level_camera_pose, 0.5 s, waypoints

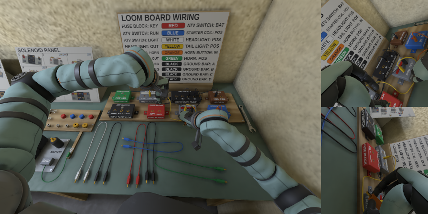R 104 470 326, 18 93 31, -69 -10 72, 0, tips 15 29 90, 16 47 91, 5 38 52. L 0 334 342, 5 100 -2, -46 1 -89, 12, tips 12 -21 105, 13 -56 105, 5 -37 63. Base. Head 14 43. Camera 545, -2 74 67, 100 2 0
R526618332518593531431490572000t500500500i500500500m500500500 L500583336505600498454501411012t500500500i500500500m500500500 B500500500 E500500

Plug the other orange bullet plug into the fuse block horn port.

R506610334515582555404500527000t503518489i504483488 L493586339530594482421514441013t501500499
